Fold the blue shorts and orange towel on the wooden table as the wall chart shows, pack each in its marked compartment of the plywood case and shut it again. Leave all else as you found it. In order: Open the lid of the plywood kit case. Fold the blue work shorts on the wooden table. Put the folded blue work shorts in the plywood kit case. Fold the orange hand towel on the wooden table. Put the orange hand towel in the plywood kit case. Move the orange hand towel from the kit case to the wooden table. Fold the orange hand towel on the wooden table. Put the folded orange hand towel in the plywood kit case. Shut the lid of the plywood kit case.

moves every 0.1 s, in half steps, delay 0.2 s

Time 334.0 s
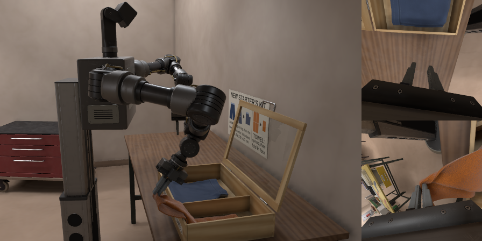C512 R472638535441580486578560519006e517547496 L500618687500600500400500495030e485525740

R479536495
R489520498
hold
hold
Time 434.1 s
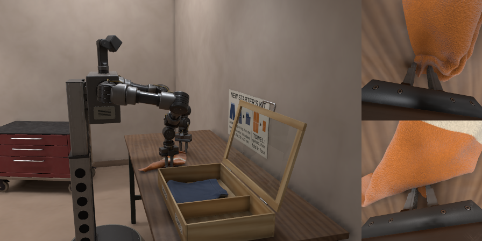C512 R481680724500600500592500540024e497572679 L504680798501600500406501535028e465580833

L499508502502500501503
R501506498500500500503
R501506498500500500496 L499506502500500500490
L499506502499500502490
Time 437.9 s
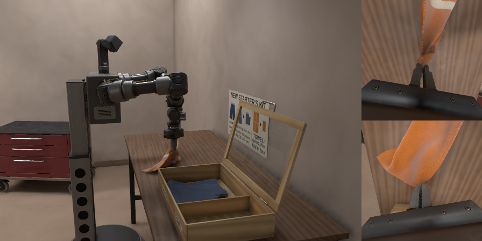C512 R489645709500600500584500555004e494543658 L492639801500600500401500512007e461545847

R498432482499494504500 L458436505500484507500e479440512
R495432482499494504500 L456436504500484507500e478450514
R495434482499494504500 L457436502499486504500e475446515
R494434481498494506500 L457436502499486504500e472436510
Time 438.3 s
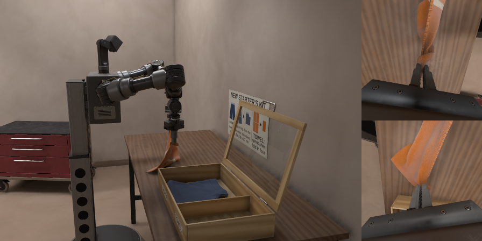C512 R489633706498600500582502557004e491535653 L485628802497600500400497502007e458536849

R494432481498494506500 L457438502501484506500e472440510
R495432482499494504500 L457438502501484506500e471452514
R495432482499494504500 L457436502499484504500e470458516
R491434482498494506500 L453442501500486507500
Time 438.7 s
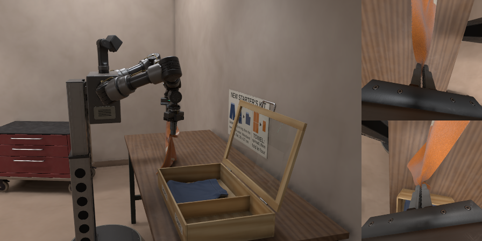C512 R488620702495600500579504561004e486526648 L476615802494600499401494491006e452525852

R486436481498494506500 L448448498499488509500
R479442478497494508500 L440454495498492511500
R468446476496494512500 L434458493496492512500
R458452473497492515500 L432462492498492513500
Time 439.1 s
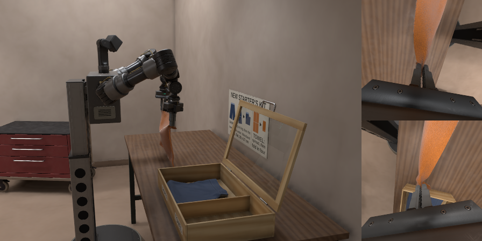C512 R486607699491600499577507564004e480517643 L466604802490599498402490483006e446517855

R454454475497492515500 L432464492498494513500
R460464477496492512500 L444470493498496511500
R471472482499494509500 L460478494499496509500e482484509
R484486491 L480490498
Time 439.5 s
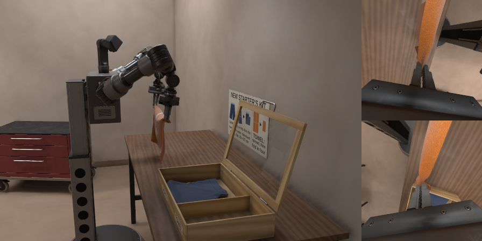C512 R477597693483598496572515567004e475512638 L453596800482598496404482478006e441513858

hold
L500500500
hold
hold
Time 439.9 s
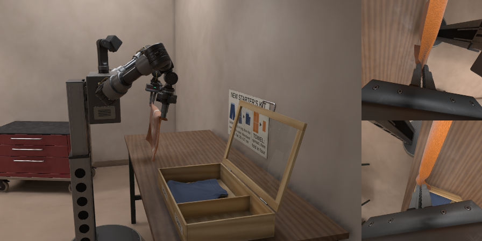C512 R474594692480598496571517569004e472511636 L449594800480598495405479477006e439511859

hold
R498514499 L497514501
R499530497498500499500e511510505 L500530500499500497500
R504552498499500497500e518522505 L503550502501500496500
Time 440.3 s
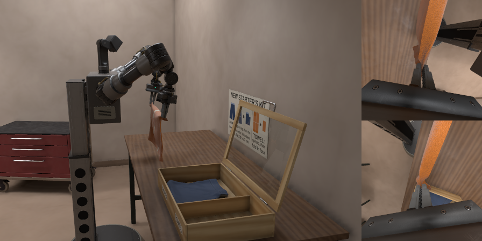C512 R474595692480598496571517569004e473511636 L449595800480598495405479477006e439512859

R509562501501500496500 L507562505501500496500
R515566503502500494500 L514566505501500496500
R524562504503500492500 L523560506502500494500
R534558507502500489500 L533556508502500489500
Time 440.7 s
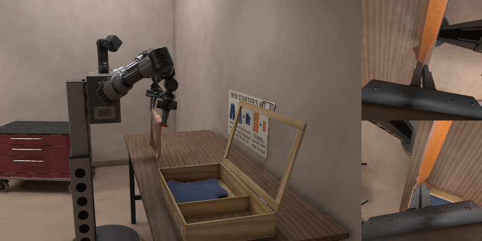C512 R475605692482598496571516568004e476515637 L450605800482598495404481477006e442517860

R545552509502500487500 L541552511505500486500
R555548511503500485500 L550550515503500485500
R561544513503500485500e519526515 L557546515503500485500
R564544513503500485500e517524517 L559544517503500485500
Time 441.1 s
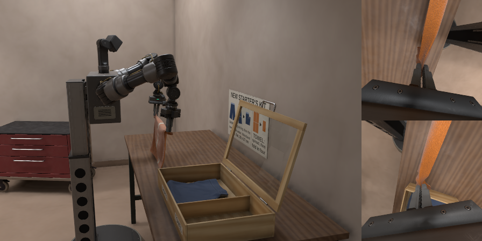C512 R483616693488599498572510569004e481523639 L457616802489599497403488477006e447525859

R564544513504500483500 L560544515504500483490
R562544512504500483500 L560546515504500483500e516526491
R560546512504500483500 L559546514504500483500
R560548512503500485500 L557548515504500483500
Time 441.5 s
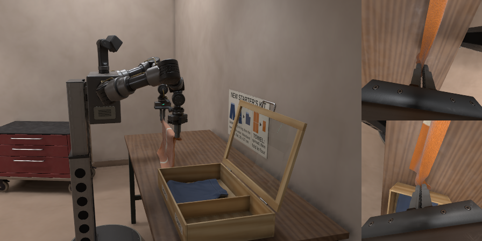C512 R495625696498600500573502569004e485528642 L468625805498600499403498477005e451531858

R560550512503500485500 L555548516503500485500
R560550512503500485500 L555550516505500486500
R557550513503500485500 L556548514505500486500
R558548511503500485500 L556550514503498485500
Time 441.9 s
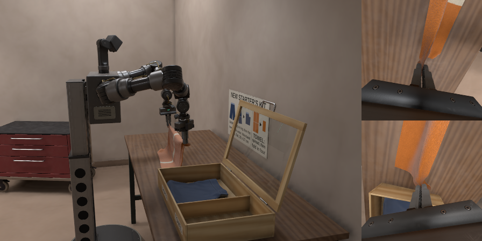C512 R507635699507600502572493569004e488536645 L480635808508600501403508477005e454538857

R558548511503500485500 L556548514503498485500
R558548511503500485500 L556550514504500483500e510536492
R560550512503500485500 L556550514504500483500e512532486
R558550511503500485500 L555550516503500485500e510534490
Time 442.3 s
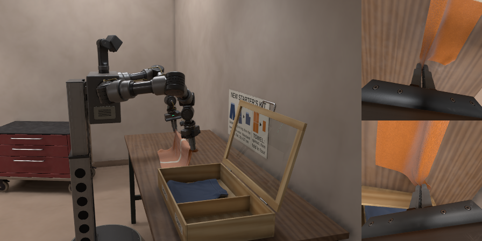C512 R518645702516599504571485568004e491544648 L490645810516599504404517477005e456546856

R558550511503500485500 L555548516503500485500e508538491
R558550511503500485500 L553548515503500485500e508542491
R558550511504500483500 L555550516503500485500e508544491
R556550510503500485500 L555550516505500486500e508544488
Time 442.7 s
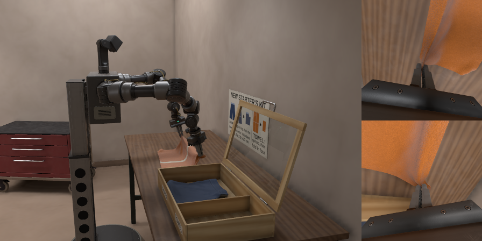C512 R529655704525597506570478568004e494552652 L501655813526596506406526477005e458553854

R556550510503500485500 L556550514505500486500
R558550511503500485500 L554548513503500485500
R555548511503500485500 L553548515503500485500
R548538509502502487500 L544540514504500488500
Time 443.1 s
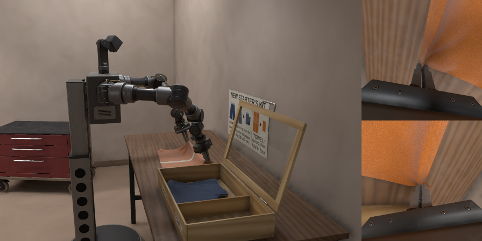C512 R540666707533594509567470568004e495561656 L512665815534594508409535478005e460562851

R535528505502502489500 L532530510502500489500
R519516501 L518514505
R508504498
hold
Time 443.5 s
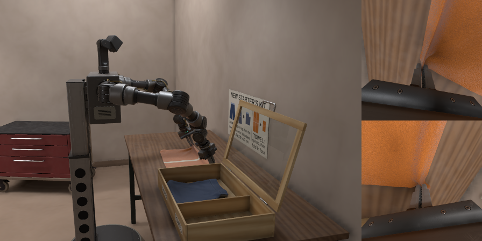C512 R548673709540591510565464567003e496569661 L519673818540591509411541479005e461570848

hold
R502498497498500499500
R499494497 L501494503
R495484497499500497500 L496484502502500497500
R489470495501500496500 L493472500502500494500
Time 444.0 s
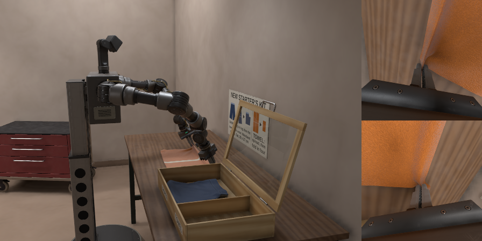C512 R549673709541591510565464567003e496569661 L520673817541591509412542479005e460571848

R483456493502500494500 L488460499502498494500
R478450492501500491500e496460471 L486452500502498494500e495466514
R477448491501502491500 L486450500503500492500e496460512
R472454491501502491500 L481454499503500492500
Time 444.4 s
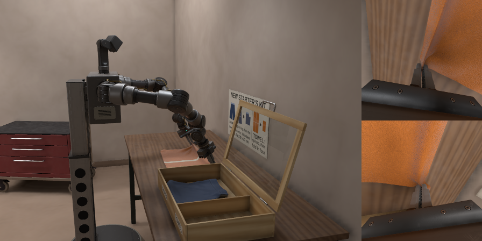C512 R546669708543590511564462567003e495566658 L518669817543590510413544479005e460568850

R467462492503500492500 L475460497503500492500
R459470489503500492500 L469468496501500491500
R456476486501500491500 L463474494501500491500
R451478486501500491500 L459476493501500491500
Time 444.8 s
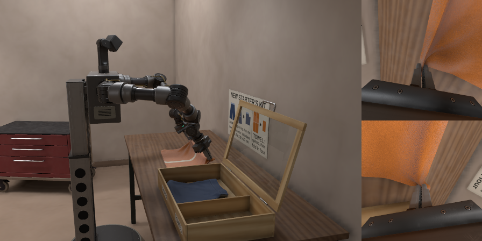C512 R540659707548587512561457566003e493559650 L514659816548587511415549480005e458560854

R451480486500500493500 L457478495504500491500
R450482488500502493500 L456482494504498491500
R451486486501502491500 L456490494503498492500e506492492
R450496485e488520468 L457498492502500494500
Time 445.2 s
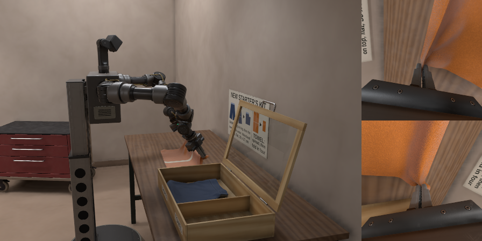C512 R531655705552584513559453566003e492557645 L507655815553584512418554481005e457559856

R451506486502500494500e484532467 L457508492502500494500
R451514486501500496500 L457516492
R451518486501500496500 L457520492503500495500
R451522486501500496500 L459522493503500495500
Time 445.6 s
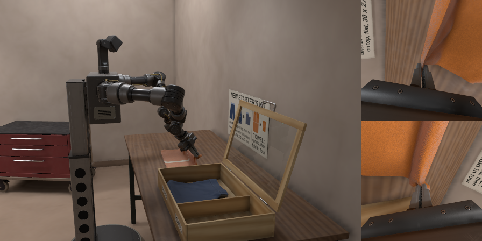C512 R521654702556582514557450565003e489560640 L498654813556582513421558481005e458559854

R451522486499500494500 L459524493
R451524486 L460526492502498497500
R454526485499502497500 L461530493
R460532487 L466534493
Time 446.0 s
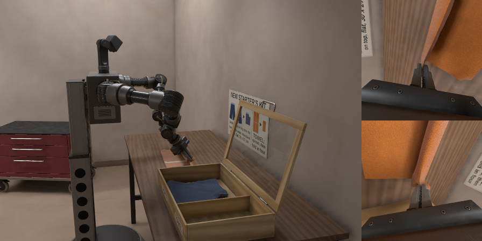C512 R512658700558580515555448565003e487566636 L490658811559580514422560482005e460564851

R462538488501500498500 L469538496501500498500
R462542491 L469540496
R464542489e479542478 L471542497e502540480
R467538494e502516511 L473536496
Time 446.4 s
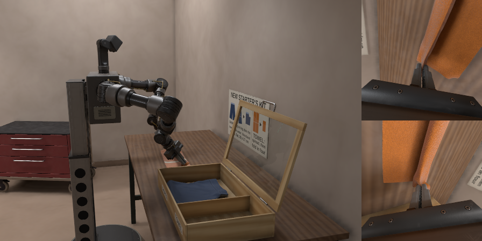C512 R502666698559579515555447564003e483576631 L482666809560579514423561482005e462573844

R476530496e530484545 L480530498
R487518494e534474553 L487520501
hold
R499502494498502499500
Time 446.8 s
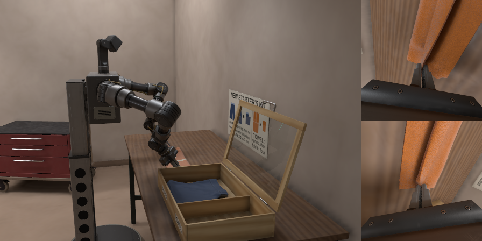C512 R496673697559579515555447564003e485577634 L477672808560579514423562482005e462578842

hold
hold
hold
R504502501499500502510 L501504503499500502510
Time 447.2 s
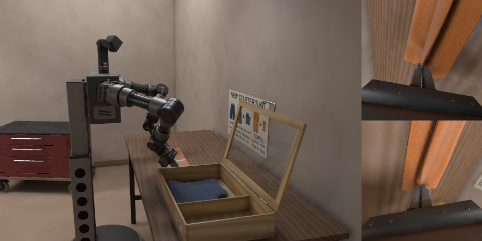C512 R496674696559579515555447564003e487575639 L476673808560579514423561482005e462580841

R507504500498500503519e501498496 L496506502499500504517
R507506500498500506500e498500496 L496506502500498507500e493502517
R506506499497500508500e499500497 L496506499499498509500
R503502499498500506500e502496501 L495502497498500506500e489508524
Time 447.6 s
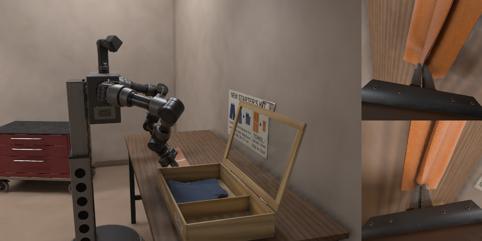C512 R496674697559580514555448565011e487575639 L476674808559580514422560482011e461579842

R498500499498500506500e502498497 L492500497498500506500e489510519
R488498499499500509500e500498500 L487498498497500508500e491502516
R478498497497500515500e502496504 L479498495496500512500
R468496493495500521500e505492511 L471496492495500521500
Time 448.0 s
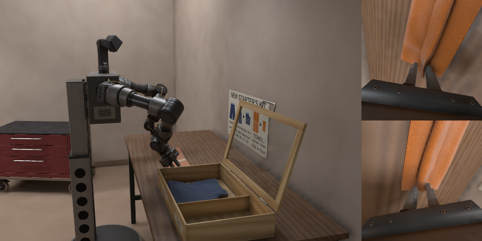C512 R497675696554583513558452565022e487575638 L475674808554583513419556480022e459581847

R464494489495500525508e508486510 L462496491493500527508
R461490490491500530500e510484514 L458490490493500532500
R458484490492500533500e506480509 L454484490492500533500
R460470492491500535500e507472507 L454470490492500533500
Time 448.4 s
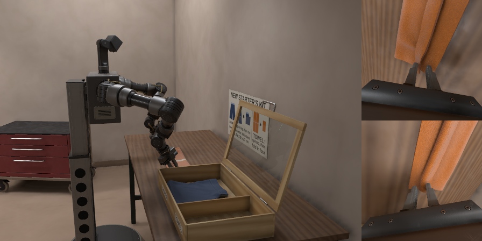C512 R491674695544589511563461567022e488574639 L470674807544589511413545479023e459578849

R462458491491500535500e506466502 L456456489492500536500
R477440498491500535500 L465440491492500536500
R488428506492502533500 L477428494492500533500
R497418518492500529500 L487418501492500529500
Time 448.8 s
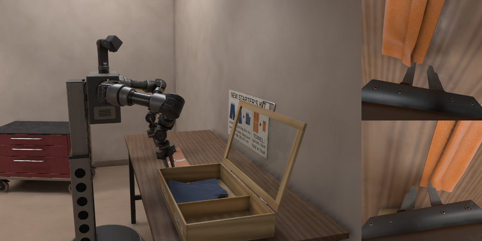C512 R483669693522597506570480569030e489569640 L460668805522597505405523477030e458570853

R502420521494500523500 L494422505494500523500
R505444518497500515500 L497446505497500515500
L499476502
hold
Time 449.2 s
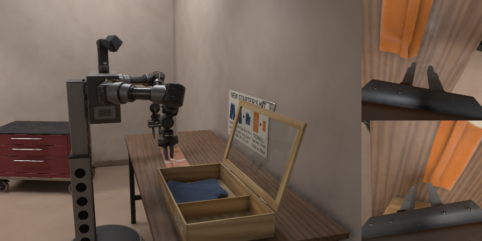C512 R482654695503600501573497569030e491555643 L457653804503600500403503477030e456556858

hold
R500500500
R501500503499504502500 L502502501
R504502505497510501500 L504504501
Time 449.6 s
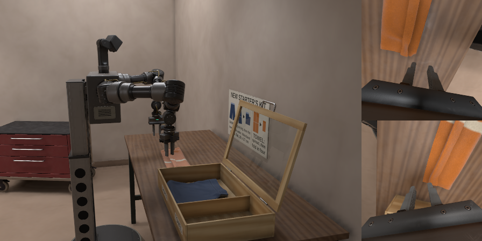C512 R483651696500600500573500569030e491553644 L457650804500600500403500476030e455554858

R509506508494520501503 L511508498501500503497
R513510509494530501500 L518510495498500506500
R515512510493538503500e511498530 L521512495498500506500
R515512510493540503500e510502531 L521512495498500506500
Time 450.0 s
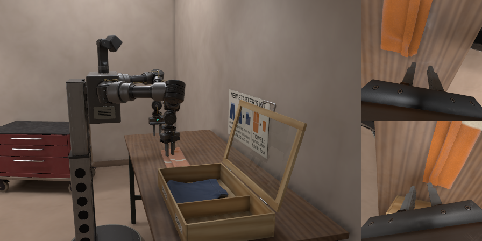C512 R483651697499600498577502563030e492553646 L458651804499600500403499476030e456554858

R515510513492540502500 L518510495498500506496
R513510514492538502500 L518510495498500506500
R514510512492538502503 L519512494498500506500
R514512512493540503500 L521512495498500506500
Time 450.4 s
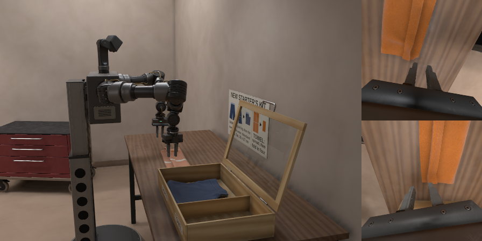C512 R486654699496600494591506540033e494554652 L462653803494600499403494476023e456556857

R514512512493540503500 L521512495498500506496
R514512512492538502500 L521510495498500506500
R514512512492538502503 L521512495498500506500
R514512512492540502500 L521512495498500506500
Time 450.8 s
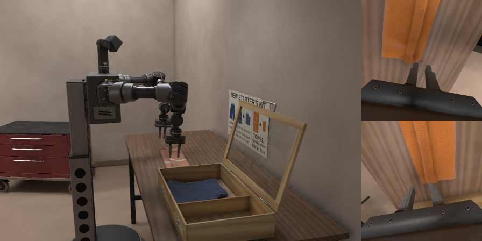C512 R489656702492599490599509513036e495556657 L466656802490599497403489477019e458558855

R513510514492540502500 L519512494498500506496
R513510514493538503500 L519510494498500506500
R514512512493538503503 L519510496498500506500
R514512512492538502500 L521510495498500506500
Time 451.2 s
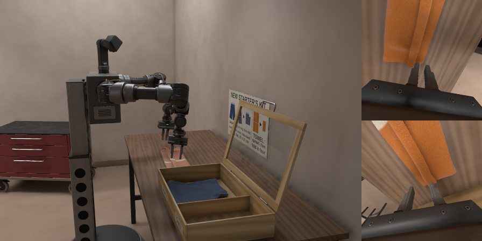C512 R492658704488598487598510485039e496559662 L470658801485599496404485477015e459560852

R513510514492540502500 L521512495498500506496
R514510515492540502500e503508524 L521512495498500506500
R513512514493538503503e503502527 L518512495498500506500e512502479
R513512514493538503500e503504524 L519510494498500506500e511502476
